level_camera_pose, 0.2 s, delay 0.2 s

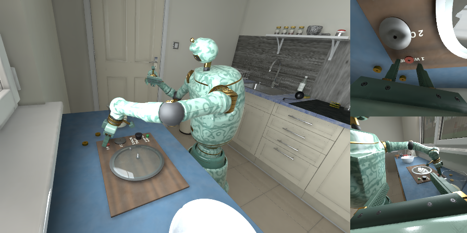R -107 294 1147, 25 10 -96, -96 -14 -26, 110. L -292 494 686, -36 93 -2, 8 1 -100, 44. Base. Camera 526, 5 42 91, 99 -12 0
R473573537525510404404486474110 L427624421464593498508501400044 B500500500

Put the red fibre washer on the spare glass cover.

L427625421464593498508501400044
